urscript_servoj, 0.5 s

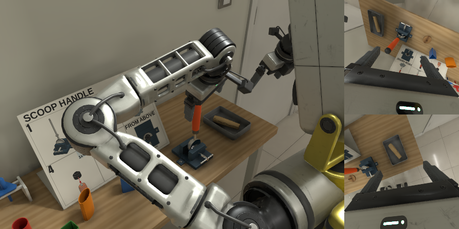R joints 92 64 -64 120 -96 100 54, 429 -269 253, 40 -1 -91, -2 -100 1, 110. L joints 117 30 -79 115 -78 89 -77, 375 33 313, 35 -20 -91, -20 94 -28, 110. Torso joints 379. Base. Camera -121 462 769, 66 -44 -61, -55 -83 0
servoj([1.6019, 1.1228, -1.1179, 2.1029, -1.6686, 1.7523, 0.9475]) # right
rq_move(0) # right
servoj([2.0378, 0.5276, -1.3736, 2.0062, -1.3700, 1.5544, -1.3418]) # left
rq_move(0) # left
set_torso([0.379])
set_base([0.000, 0.000, 0.0000])

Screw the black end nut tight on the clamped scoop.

halt
